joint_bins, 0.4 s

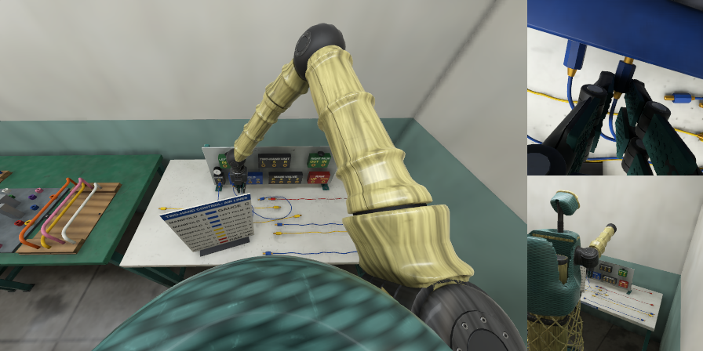R joints 113 9 26 101 110 30 -96, 712 -67 114, 5 -1 -100, -27 -96 0, 14. Torso joints 829. Base. Head -16 49. Camera 124 -22 874, 63 -18 -75, -28 -96 0

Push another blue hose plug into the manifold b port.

135 114 114 132 107 110 157 1 128 128 128 128 128 128
